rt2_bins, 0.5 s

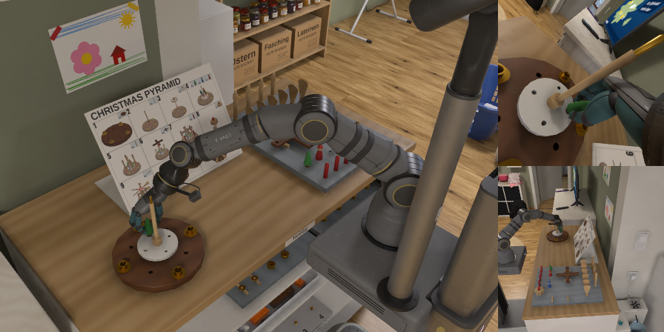R 476 438 76, 5 5 -100, 27 96 6, 14, tips 12 25 104, 20 52 105, 4 52 105. Base. Camera -308 861 971, 56 -54 -63, -69 -72 1

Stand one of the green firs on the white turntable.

0 128 128 128 128 128 128 178 128 119 129 128 135 129 128 136 129 128 128 128
